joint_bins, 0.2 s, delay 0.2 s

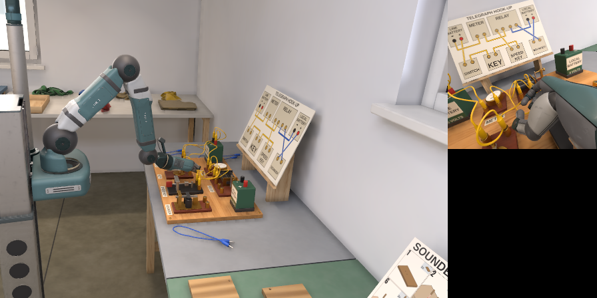R joints -6 38 135 -57 70, 587 94 85, 57 63 -53, 74 -67 0, 4, tips 17 33 107, 18 61 108, 7 44 74. Torso joints 649. Base. Camera 38 -1443 755, 39 86 -33, 92 -39 7

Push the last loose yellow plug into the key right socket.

126 124 125 144 117 17 129 126 128 128 130 128 128 128 128 128 128 128 128
